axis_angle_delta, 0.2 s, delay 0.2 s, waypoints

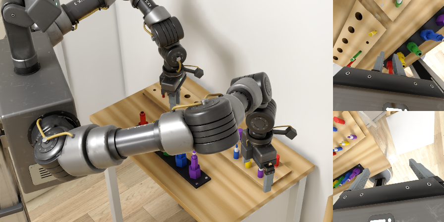R 564 -320 213, 0 0 -100, 0 -100 0, 110. L 501 140 138, 0 0 -100, -68 -73 0, 24. Base. Camera 7 -1245 1316, 24 73 -64, 93 -35 -5

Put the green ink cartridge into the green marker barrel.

right position: 0.0 0.0 0.0
left position: 1.6 5.7 0.1; rotation: -0.40 0.26 0.88 0.1
base: 0.0 0.0 0.0
